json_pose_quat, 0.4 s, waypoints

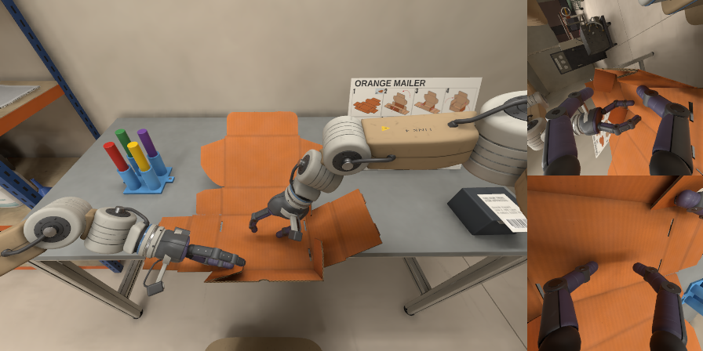R 392 -11 811, 1 39 -92, 1 92 39, 52, tips 0 -34 145, 0 35 147. L 289 66 859, -9 -91 -41, 28 37 -89, 65, tips 0 41 146, 0 -41 147. Base. Head 0 45. Camera 107 1 1299, 71 0 -71, 0 -100 0
{"right": {"position": [0.392, -0.011, 0.811], "rotation": [0.003, 0.005, 0.980, 0.200], "gripper": 0.052, "thumb": [0.000, -0.034, 0.145], "index": [0.000, 0.035, 0.147]}, "left": {"position": [0.289, 0.066, 0.859], "rotation": [0.040, 0.146, 0.826, -0.543], "gripper": 0.065, "thumb": [0.000, 0.041, 0.146], "index": [0.000, -0.041, 0.147]}, "base": [0.000, 0.000, 0.000], "head": [-0.001, 0.784]}

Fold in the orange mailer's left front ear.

{"right": {"position": [0.392, -0.013, 0.802], "rotation": [0.002, 0.003, 0.979, 0.206], "gripper": 0.067, "thumb": [0.000, -0.049, 0.148]}, "left": {"position": [0.312, 0.133, 0.865], "rotation": [0.100, 0.152, 0.833, -0.522]}}
